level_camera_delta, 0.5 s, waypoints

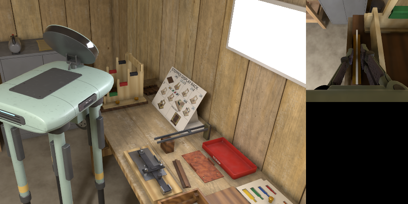R -397 983 1895, -28 76 59, 91 0 42, 20. Base. Camera 1051, 2 48 88, 100 -4 0

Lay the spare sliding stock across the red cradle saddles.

R505449496500500500500 B500500500
